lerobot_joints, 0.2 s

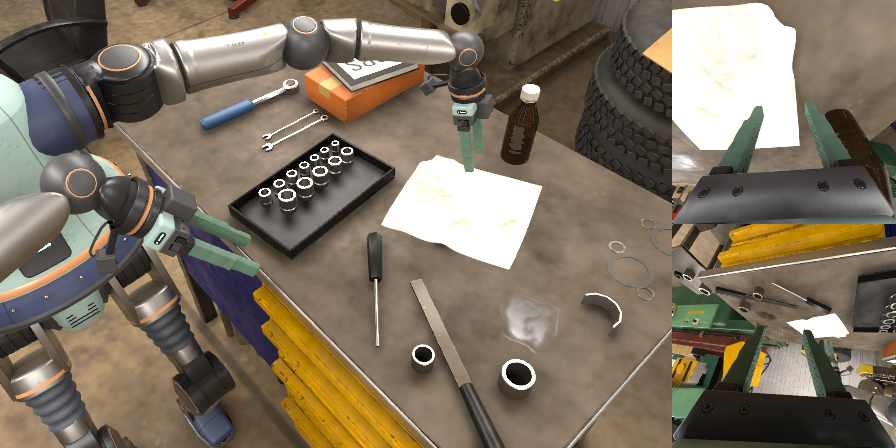R joints 96 0 -82 102 -115 64 -142, 383 207 1080, 35 62 -70, -92 38 -13, 50. L joints 82 78 -98 28 112 -70 -31, 343 761 898, 22 6 -97, -38 93 -3, 56. Torso joints 348. Camera 843 4 1651, -53 42 -73, 65 76 -4
{"right_j1.pos": 95.6, "right_j2.pos": 0.4, "right_j3.pos": -82.1, "right_j4.pos": 101.9, "right_j5.pos": -115.0, "right_j6.pos": 63.7, "right_j7.pos": -142.4, "right_grip.pos": 62, "left_j1.pos": 81.9, "left_j2.pos": 78.1, "left_j3.pos": -98.2, "left_j4.pos": 28.1, "left_j5.pos": 111.8, "left_j6.pos": -70.2, "left_j7.pos": -30.8, "left_grip.pos": 70, "t1.pos": 347.7}

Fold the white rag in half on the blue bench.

{"right_j1.pos": 95.6, "right_j2.pos": 0.4, "right_j3.pos": -82.2, "right_j4.pos": 101.8, "right_j5.pos": -115.0, "right_j6.pos": 63.7, "right_j7.pos": -142.4, "right_grip.pos": 62, "left_j1.pos": 76.9, "left_j2.pos": 75.8, "left_j3.pos": -97.2, "left_j4.pos": 23.6, "left_j5.pos": 116.5, "left_j6.pos": -68.6, "left_j7.pos": -33.5, "left_grip.pos": 70, "t1.pos": 347.7}
